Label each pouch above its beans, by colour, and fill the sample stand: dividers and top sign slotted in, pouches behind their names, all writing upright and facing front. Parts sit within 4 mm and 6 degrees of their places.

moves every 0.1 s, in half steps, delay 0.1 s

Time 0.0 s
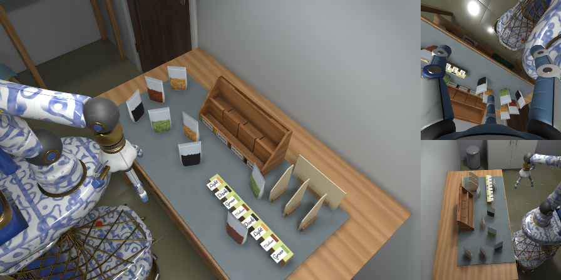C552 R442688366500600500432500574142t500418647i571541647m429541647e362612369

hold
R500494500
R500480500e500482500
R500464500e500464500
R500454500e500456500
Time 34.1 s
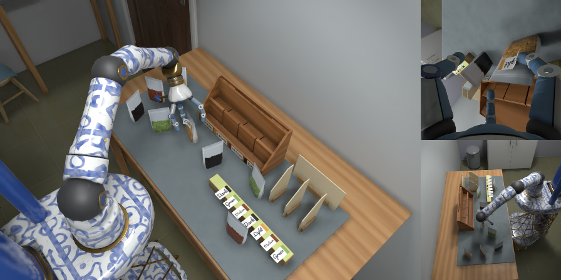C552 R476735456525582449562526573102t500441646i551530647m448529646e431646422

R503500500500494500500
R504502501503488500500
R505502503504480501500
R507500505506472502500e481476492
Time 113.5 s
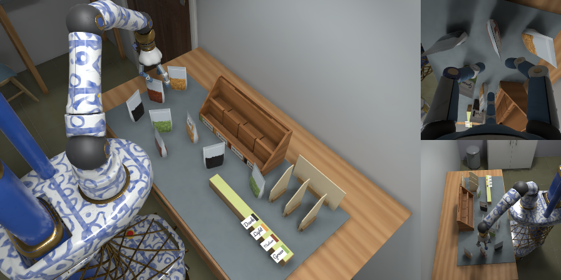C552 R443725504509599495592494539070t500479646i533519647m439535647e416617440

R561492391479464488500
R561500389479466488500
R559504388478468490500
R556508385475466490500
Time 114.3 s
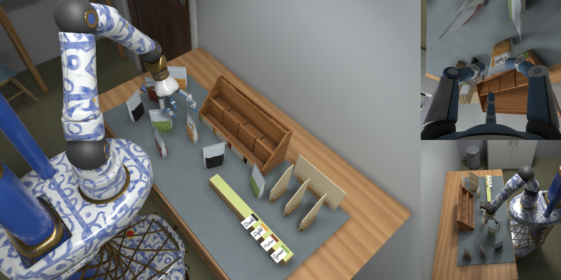C552 R468725458530593477561500579070t500479646i533519647m439536647e420607426

R548516382472468495500
R553516386472470495500
R558518389472470495500
R566520395471472497500e507526539
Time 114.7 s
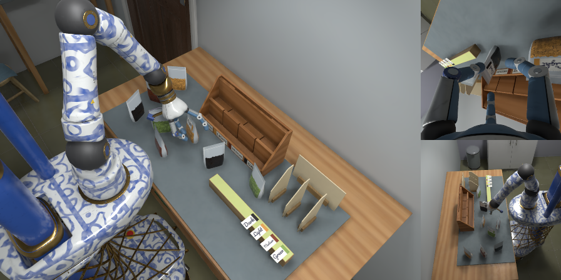C552 R481729429541585467538517591070t500479646i533519647m439536647e422606425

R575520399469472495500
R587520407469472495500
R591520415469474495500
R585518430473478496500
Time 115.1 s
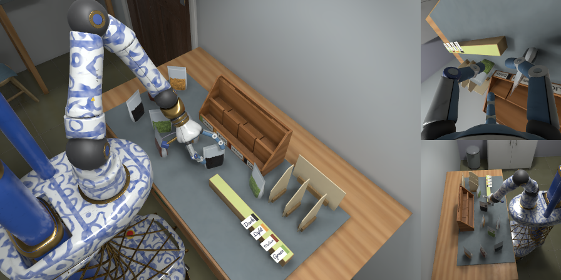C552 R495733410550577460522534592070t500479646i533519647m439536647e424614435

R574514447478484497500
R552510463483488496500
R533506481491492496500
R515502493
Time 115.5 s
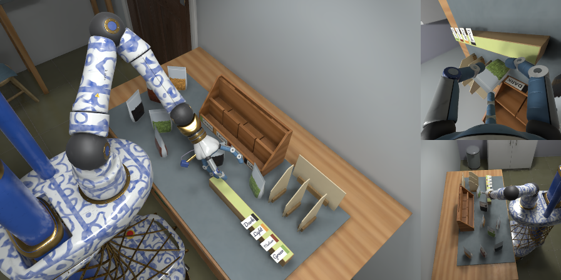C552 R511736398556569454511549587070t500479646i533519647m439536647e426634453

R505500496498500499500
hold
hold
B499499500
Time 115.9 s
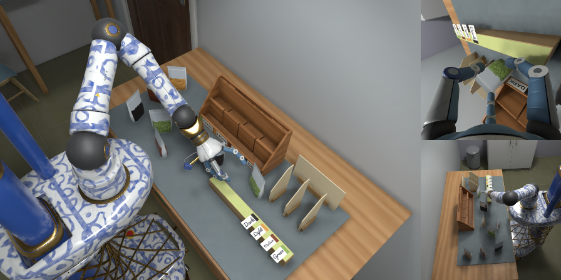C552 R513736397557568454510550586070t500479646i533519647m439536647e425639455

B494495500
B486488500
B479482500
B478481500
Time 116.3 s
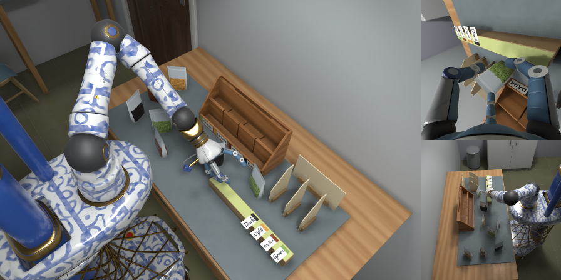C552 R512736392557567454510550586070t500479646i533519647m439536647e424639448

B484486500
hold
hold
hold
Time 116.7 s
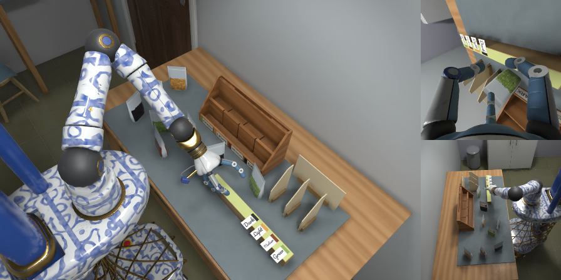C552 R511736384557568454510550586070t500479646i533519647m439536647e424639443

hold
hold
hold
R510510482494496501500
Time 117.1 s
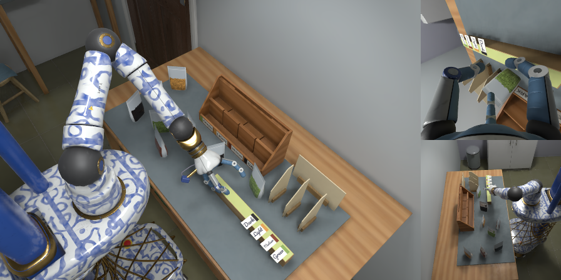C552 R511736385557568454510550586070t500479646i533519647m439536647e424639443

R522522462487492501500
R533532445480486501500
R543538432476482500500
R548540428476482500500
